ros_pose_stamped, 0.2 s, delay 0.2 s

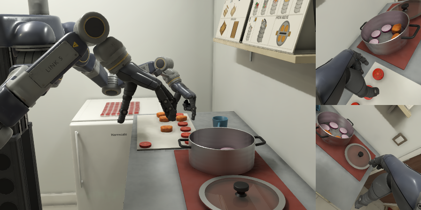R 358 -332 272, 0 0 -100, 99 17 0, 96, tips 15 -12 123, 21 106 124, 4 106 125, -13 107 122, -28 104 102. L 513 177 118, -9 -16 -98, -85 53 -1, 46, tips 15 -5 125, 15 -88 126, 6 -43 74, -9 -40 66, -21 -39 60. Base. Camera 358 -1072 490, 4 97 -25, 100 -5 -2
right_pose: {position: {x: 0.3580, y: -0.3324, z: 0.2718}, orientation: {x: 0.643, y: 0.766, z: 0.000, w: 0.000}}
right_gripper: {position: 0.0960}
right_thumb: {thumb_x: 0.0150, thumb_y: -0.0120, thumb_z: 0.1231}
right_index: {index_x: 0.0211, index_y: 0.1057, index_z: 0.1242}
right_middle: {middle_x: 0.0040, middle_y: 0.1063, middle_z: 0.1253}
right_ring: {ring_x: -0.0125, ring_y: 0.1067, ring_z: 0.1216}
right_little: {little_x: -0.0281, little_y: 0.1044, little_z: 0.1022}
left_pose: {position: {x: 0.5133, y: 0.1768, z: 0.1184}, orientation: {x: 0.484, y: -0.870, z: 0.048, w: 0.077}}
left_gripper: {position: 0.0456}
left_thumb: {thumb_x: 0.0149, thumb_y: -0.0049, thumb_z: 0.1247}
left_index: {index_x: 0.0150, index_y: -0.0877, index_z: 0.1259}
left_middle: {middle_x: 0.0062, middle_y: -0.0435, middle_z: 0.0743}
left_ring: {ring_x: -0.0095, ring_y: -0.0403, ring_z: 0.0660}
left_little: {little_x: -0.0210, little_y: -0.0389, little_z: 0.0597}
base: {forward: 0.0000, left: 0.0000, turn_left: 0.000}

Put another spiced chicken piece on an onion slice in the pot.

right_pose: {position: {x: 0.3578, y: -0.3325, z: 0.2715}, orientation: {x: 0.643, y: 0.766, z: 0.001, w: 0.001}}
right_thumb: {thumb_x: 0.0149, thumb_y: -0.0120, thumb_z: 0.1231}
left_pose: {position: {x: 0.4691, y: 0.2649, z: 0.0894}, orientation: {x: 0.492, y: -0.866, z: 0.044, w: 0.077}}
left_thumb: {thumb_x: 0.0148, thumb_y: -0.0050, thumb_z: 0.1247}
left_index: {index_x: 0.0150, index_y: -0.0879, index_z: 0.1259}
left_middle: {middle_x: 0.0063, middle_y: -0.0435, middle_z: 0.0744}
left_ring: {ring_x: -0.0095, ring_y: -0.0404, ring_z: 0.0660}
left_little: {little_x: -0.0208, little_y: -0.0386, little_z: 0.0590}
